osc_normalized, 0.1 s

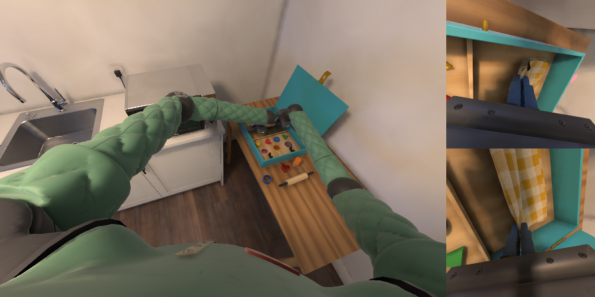R 1017 -202 67, 44 24 -87, 76 41 50, 4. L 938 -53 67, 44 24 -87, 76 41 50, 3. Base. Camera 143 11 871, 59 11 -80, 18 -98 0

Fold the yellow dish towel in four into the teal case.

[-0.024, -0.012, -0.053, 0.002, -0.005, -0.007, 0.88, -0.027, -0.012, -0.050, 0.000, 0.000, 0.000, 1.00, 0.000, 0.000, 0.000]
